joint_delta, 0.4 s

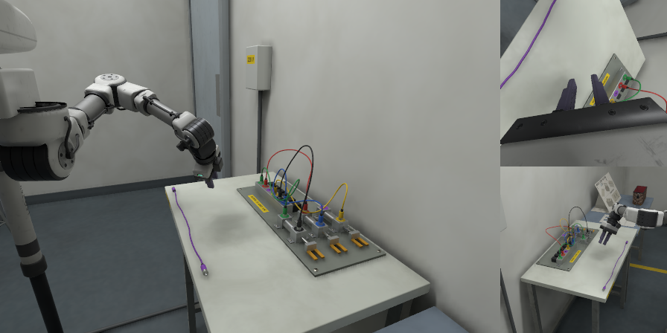R joints -72 108 95 133 -71 -92 -26, 651 142 987, 28 48 -83, 52 65 55, 28. Torso joints 676. Base. Camera 431 -699 1335, 37 87 -33, 92 -38 1

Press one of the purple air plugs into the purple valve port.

R365508548502547521856500 B500500500
